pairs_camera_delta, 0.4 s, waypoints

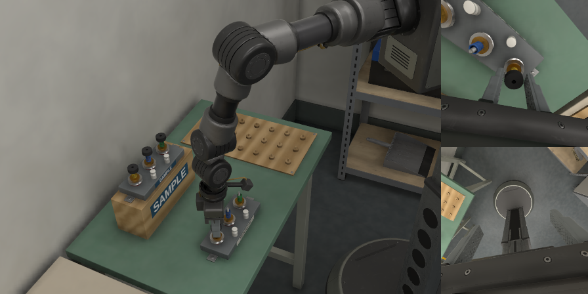R 589 -497 1555, 5 77 64, 93 -28 26, 110. L -10 208 1401, 5 76 64, -1 65 -76, 34. Base. Camera 1125, -5 -77 -64

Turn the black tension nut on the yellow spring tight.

R: position x=+0 y=+0 z=+0 | L: position x=+0 y=+0 z=+1 rotation rx=+0.2 ry=+2.5 rz=+2.1 grip=-14 | base forward=+0 left=+0 turn_left=+0.0
